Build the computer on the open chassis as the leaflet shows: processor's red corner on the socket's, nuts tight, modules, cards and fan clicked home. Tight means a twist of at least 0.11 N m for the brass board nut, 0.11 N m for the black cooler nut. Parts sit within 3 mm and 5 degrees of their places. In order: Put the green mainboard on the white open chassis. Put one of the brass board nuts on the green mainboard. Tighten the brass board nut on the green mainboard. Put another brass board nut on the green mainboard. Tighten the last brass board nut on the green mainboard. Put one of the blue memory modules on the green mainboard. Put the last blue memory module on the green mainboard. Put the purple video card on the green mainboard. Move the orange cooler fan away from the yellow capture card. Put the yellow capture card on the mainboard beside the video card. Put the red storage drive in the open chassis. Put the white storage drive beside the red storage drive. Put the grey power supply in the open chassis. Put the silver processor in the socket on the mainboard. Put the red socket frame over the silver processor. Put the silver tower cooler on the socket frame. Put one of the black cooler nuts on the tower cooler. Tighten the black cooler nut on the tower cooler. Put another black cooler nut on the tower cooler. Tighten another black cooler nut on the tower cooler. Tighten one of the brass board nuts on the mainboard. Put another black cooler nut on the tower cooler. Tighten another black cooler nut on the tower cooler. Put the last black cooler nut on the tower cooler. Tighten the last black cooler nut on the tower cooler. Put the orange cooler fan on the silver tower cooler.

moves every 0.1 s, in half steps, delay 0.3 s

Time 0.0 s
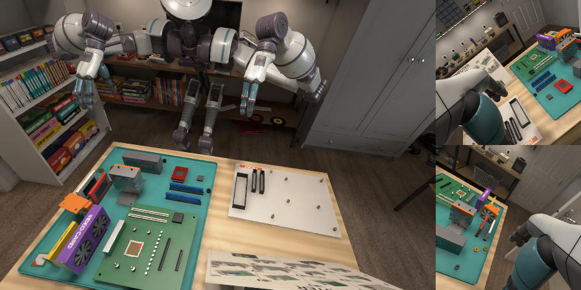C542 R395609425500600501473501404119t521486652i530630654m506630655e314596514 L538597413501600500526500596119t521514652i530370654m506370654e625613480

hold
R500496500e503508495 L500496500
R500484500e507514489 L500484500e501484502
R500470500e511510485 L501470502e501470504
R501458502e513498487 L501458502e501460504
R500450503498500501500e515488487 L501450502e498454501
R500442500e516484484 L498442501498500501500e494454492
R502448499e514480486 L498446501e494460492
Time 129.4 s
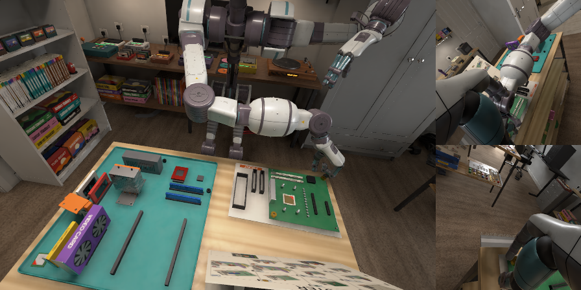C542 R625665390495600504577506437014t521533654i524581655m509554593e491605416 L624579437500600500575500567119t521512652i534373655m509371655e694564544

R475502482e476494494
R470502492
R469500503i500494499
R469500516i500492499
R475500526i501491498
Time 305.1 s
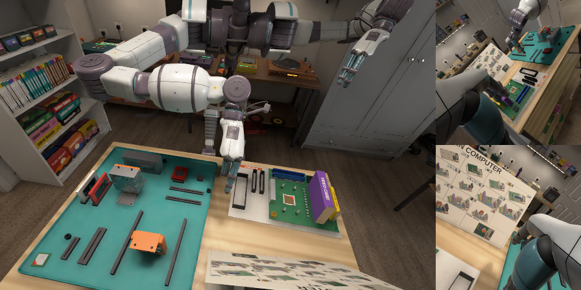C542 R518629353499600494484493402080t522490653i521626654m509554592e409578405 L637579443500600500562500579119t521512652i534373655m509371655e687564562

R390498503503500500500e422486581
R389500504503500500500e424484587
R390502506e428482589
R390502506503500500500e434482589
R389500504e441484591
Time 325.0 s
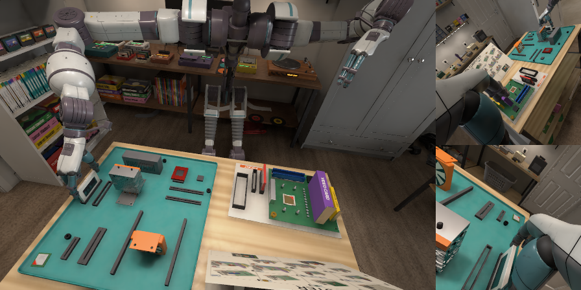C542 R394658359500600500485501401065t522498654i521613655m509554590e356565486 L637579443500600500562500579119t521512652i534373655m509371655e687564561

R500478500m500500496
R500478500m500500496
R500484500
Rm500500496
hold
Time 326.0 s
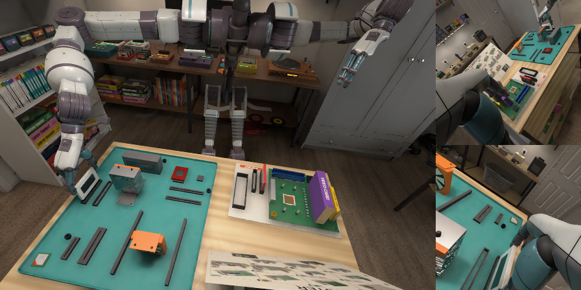C542 R393653359500600501485501401065t522498654i521613655m509554579e355564488 L637579442500600500562500579119t521512652i534373655m509371655e687564561

R523398502
R537400503
R558410507
R577424508
R594446510
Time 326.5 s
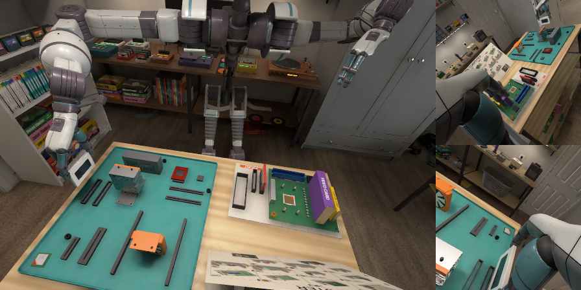C542 R397632360500600500485500401065t522498654i521613655m509556579e355562491 L637579443500600500562500579119t521512652i534373655m509371655e687564561

R603462511e506490454
R608480511e508486444
R610490513500500500500
R611500514
R611498514
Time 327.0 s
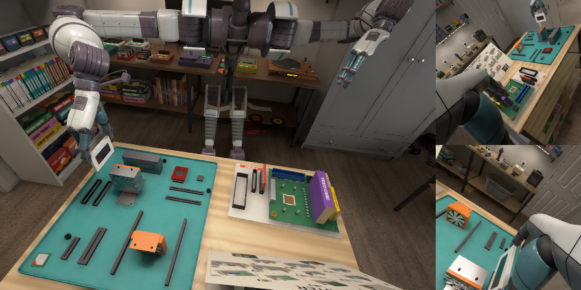C542 R420616362500600500485500401065t522498654i521613655m509556579e356560485 L637579443500600500562500579119t521512652i534373655m509371655e687564561

R611500514
R611502514e532490413
R610500513e538486408
R610498513500500500500e547488403
R611502514e550494401
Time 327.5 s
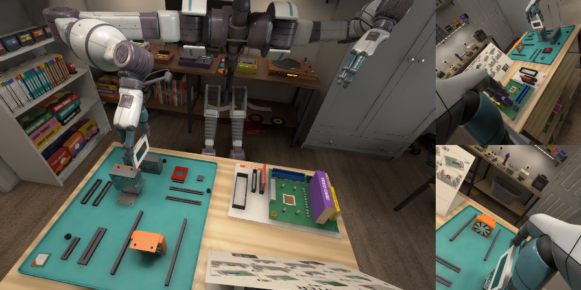C542 R450615366500600500484500401065t522498654i521613655m509556579e360559466 L637579443500600500562500579119t521512652i534373655m509371655e687564561

R612496513e559490399
R609504515e569494398
R610496513500500500500e576492400
R611500514e586494400
R611502514e589496404
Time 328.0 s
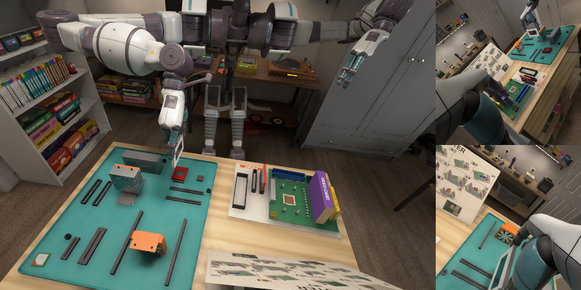C542 R479616370500600500484500401065t522498654i521613655m509556579e373556440 L637579443500600500562500579119t521512652i534373655m509371655e687564561

R611498514e596494409
R611500514e603496414
R611502514500500500500e608498420
R611504514e612500428
R608514514t499520502i502479501m500500499e611506436
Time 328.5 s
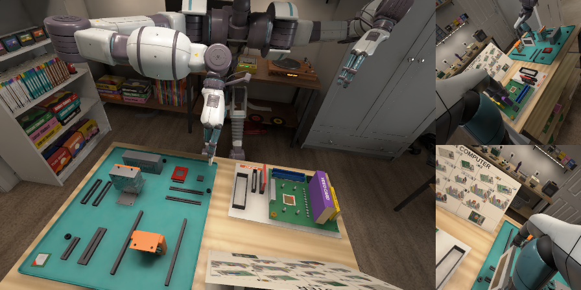C542 R509615374499600500484500401065t522498654i521613655m509556579e396554414 L637579442500600500562500579119t521512652i534373655m509371655e687564561

R604528515500500500500e614516443
R596544511e605528454
R584562510e593540464
R565582509499500498500e572550477
R545594507e551558486
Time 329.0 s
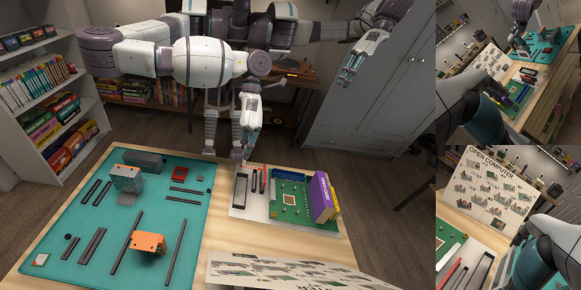C542 R538620377499600500484500401066t521498654i521613655m509556578e426556395 L637579443500600500562500579119t521512652i534373655m509371655e687564561

R524590504e530554496
R510582502t502520501e513548500
R500558500e504534502
R498536501e500522503
R500516500
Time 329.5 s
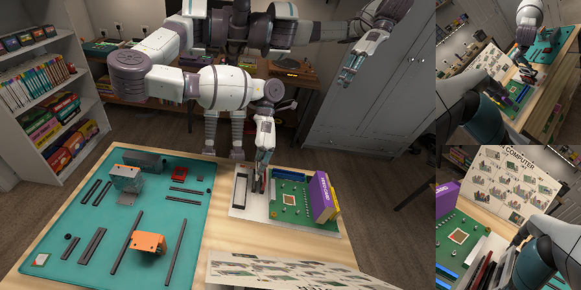C542 R552642379499600499483499401066t520498654i521613655m509556578e444569389 L637579442500600500562500579119t521512652i534373655m509371655e687564561

hold
hold
hold
hold
hold
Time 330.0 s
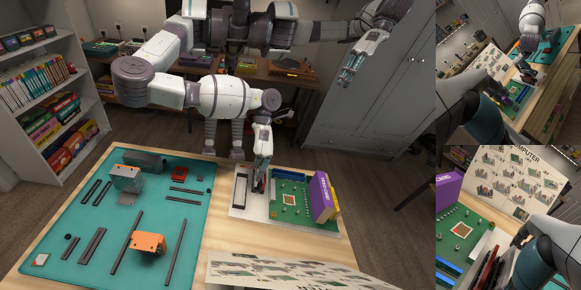C542 R552649379499600499483499401065t522499654i521613655m509556578e445574389 L637579443500600500562500579119t521512652i534373655m509371655e687564561

R497502500
R497506500
R497510500500502500500
R499512498
R500512500
R500512500
R500510500
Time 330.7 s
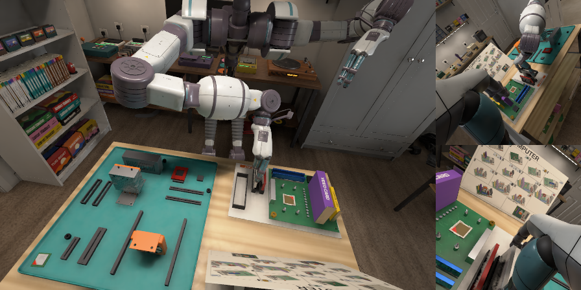C542 R551651379500600499483499402065t522499654i521613655m509556578e444575389 L637579443500600500562500579119t521512652i534373655m509371655e687564561

R500510500
R500510500
R498512501
R498512501
R500510500e502500499
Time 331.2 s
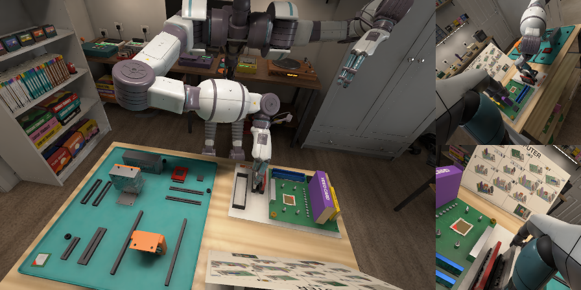C542 R552654379499600499483499402065t522499654i521613655m509556578e444577390 L637579443500600500562500579119t521512652i534373655m509371655e687564561

R500508500
R500508500
R500506500
hold
hold
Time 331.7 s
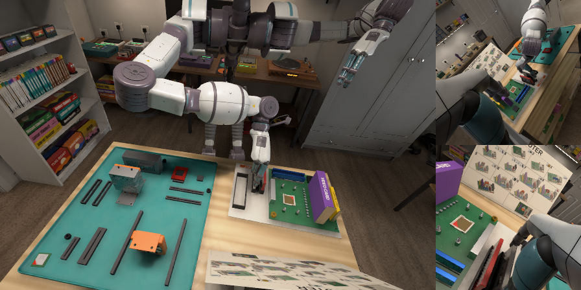C542 R551657379499600499483499402065t522499654i521613655m509556578e445578390 L637579443500600500562500579119t521512652i534373655m509371655e687564561

hold
Rt501511501i501488501
Rt500501500i500499500
Rt500499500i500501500
hold
Rt500500501i500501500
Rt500499500
Rt500496500i500504500
Rt500492498i500507500m500499506
Ri500510499m500498509
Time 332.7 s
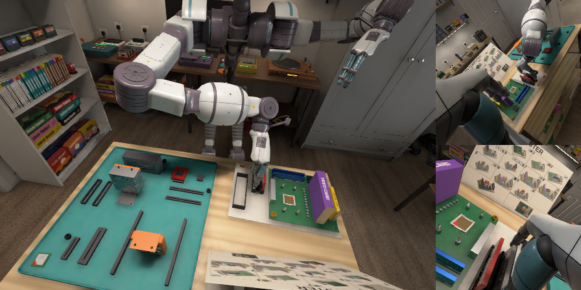C542 R551657379500600499483499402069t522496654i521615655m509556578e445579390 L637579443500600500562500579119t521512652i534373655m509371655e687564561

Rt500496499m500498509
Rt500499500m500500508
Rm500501506
hold
Rt500501500
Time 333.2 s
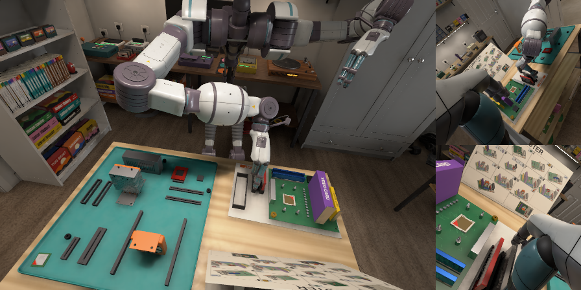C542 R551657379500600499483499402081t521488652i521626654m509554586e445579390 L637579443500600500562500579119t521512652i534373655m509371655e687564561

Rm500500501
hold
hold
hold
hold
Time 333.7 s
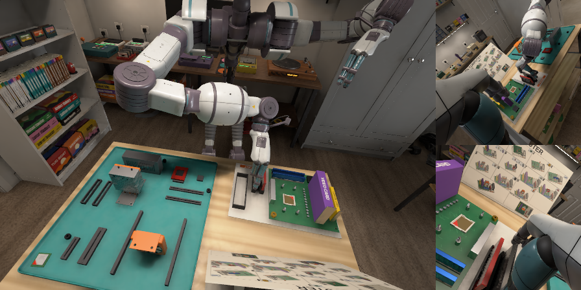C542 R551657379500600499483499402080t521490653i521626654m509555592e445579390 L637579443500600500562500579119t521512652i534373655m509371655e687564561

hold
R500496500
R500484500
R500476500
R500476500
R500484500
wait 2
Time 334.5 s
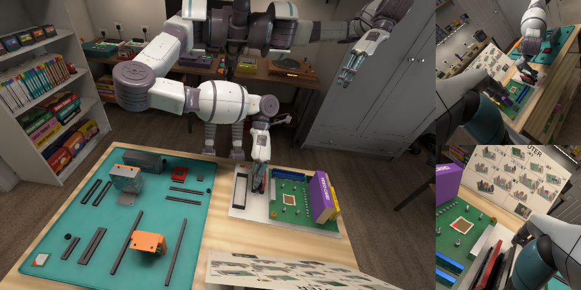C542 R551654379500600499483499402080t521489653i521626654m509555593e444577390 L637579443500600500562500579119t521512652i534373655m509371655e687564561

hold
R500492500e502488499
R500482500
R500480500
R500488500
